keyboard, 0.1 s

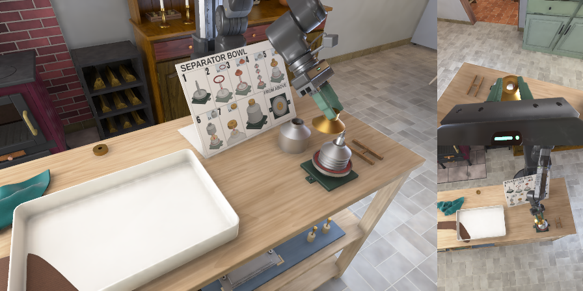R 284 350 552, 56 67 -50, -66 0 -75, 32. Base. Camera 574, 0 64 77, 100 0 0

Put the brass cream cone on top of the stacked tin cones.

> d13 f2 w1 q1 x10
